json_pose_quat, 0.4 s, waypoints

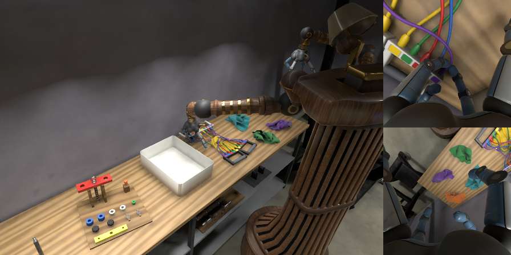R 569 -153 527, 0 0 -100, 88 47 0, 163, tips 0 -148 155, 79 1 179, 0 35 132, -80 0 179. L 625 582 19, 2 -5 -100, -88 -47 1, 163, tips 0 149 155, 11 7 178, 0 -34 132, -11 7 179. Base. Camera -902 1095 1170, 80 -27 -54, -28 -96 5
{"right": {"position": [0.569, -0.153, 0.527], "rotation": [0.002, 0.515, 0.857, 0.001], "gripper": 0.163, "thumb": [0.000, -0.148, 0.155], "index": [0.079, 0.001, 0.179], "middle": [0.000, 0.035, 0.132], "ring": [-0.080, 0.000, 0.179]}, "left": {"position": [0.625, 0.582, 0.019], "rotation": [0.017, 0.856, -0.516, 0.024], "gripper": 0.163, "thumb": [0.000, 0.149, 0.155], "index": [0.011, 0.007, 0.178], "middle": [0.000, -0.034, 0.132], "ring": [-0.011, 0.007, 0.179]}, "base": [0.000, 0.000, 0.000]}

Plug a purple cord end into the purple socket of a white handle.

{"right": {"position": [0.570, -0.152, 0.526], "index": [0.080, 0.001, 0.179]}, "left": {"position": [0.633, 0.587, 0.017], "rotation": [0.013, 0.856, -0.516, 0.027], "thumb": [0.000, 0.148, 0.155], "index": [-0.006, 0.001, 0.168], "middle": [0.000, -0.034, 0.133], "ring": [0.006, -0.001, 0.169]}}
